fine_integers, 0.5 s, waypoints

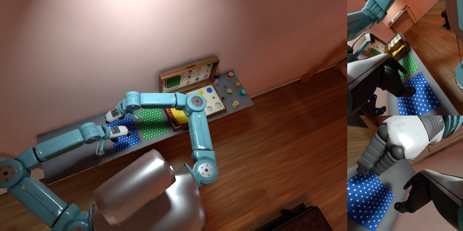R 509 18 144, 23 0 -97, -1 100 0, 30, tips 15 16 124, 15 77 126, 6 43 74. L 400 17 147, 0 0 -100, -10 99 0, 30, tips 15 -16 124, 15 -78 126, 7 -44 74. Base. Camera 77 -26 1136, 32 -23 -92, -40 -91 9
50927,1808,14354,-86,29122,3,2979,1522,1558,12445,1536,7736,12550,606,4337,7437,39959,1662,14689,-1630,31364,27,3002,1490,-1580,12449,1483,-7812,12556,659,-4351,7414,0,0,0

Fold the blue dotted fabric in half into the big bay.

50818,-1636,12139,8710,28801,-457,3018,1517,1583,12445,1536,7833,12550,573,4320,7424,41563,4533,12289,7537,30023,-313,3019,1503,-1639,12442,1479,-7805,12558,655,-4373,7337,0,0,0
